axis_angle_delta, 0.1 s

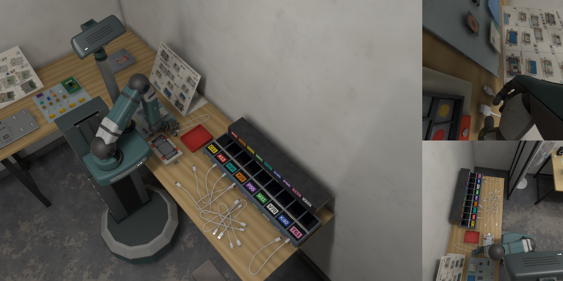R -35 449 11, 34 37 -87, -73 68 0, 14, tips 17 27 106, 17 68 107, 7 43 74. Base. Camera 1104 -135 1703, -46 34 -82, 62 78 -3

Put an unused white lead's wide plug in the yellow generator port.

position: 0.0 0.0 -1.0; rotation: -0.19 0.65 0.73 0.1; gripper: 1.4; thumb: 0.0 -0.1 0.1; index: 0.0 0.0 0.1; middle: 0.0 0.0 0.1
base: 0.0 0.0 0.0
